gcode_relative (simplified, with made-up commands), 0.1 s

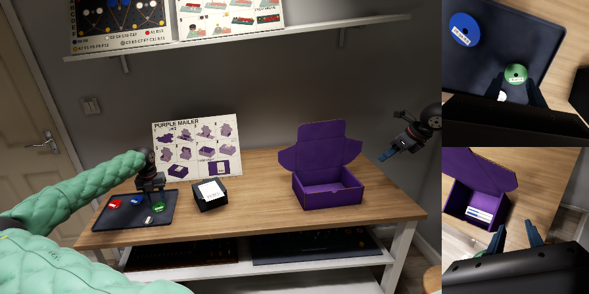R 800 -244 171, 38 37 -85, 63 -78 -6, 40. L 755 644 50, 0 0 -100, 14 -99 0, 47. Base. Camera -25 245 675, 88 12 -45, 8 -99 -11

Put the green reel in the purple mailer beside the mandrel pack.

T2 G91 G1 X-0.3 Y-0.6 Z-0.1 A0.0 B0.0 C0.0 S72.2
